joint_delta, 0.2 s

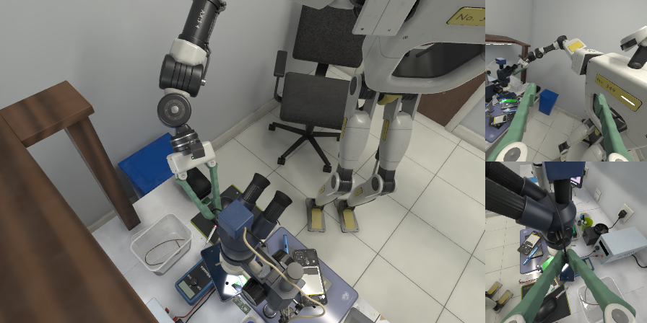R joints 13 105 -34 87 4 33 -106, 526 -677 304, 66 36 -66, 57 -81 12, 4. L joints 93 35 -41 104 -64 53 -105, 416 48 634, -50 -85 -16, -87 48 12, 124. Torso joints 515. Camera 857 -642 960, -59 5 -81, 0 100 5

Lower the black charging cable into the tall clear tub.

R566546420527538511545497
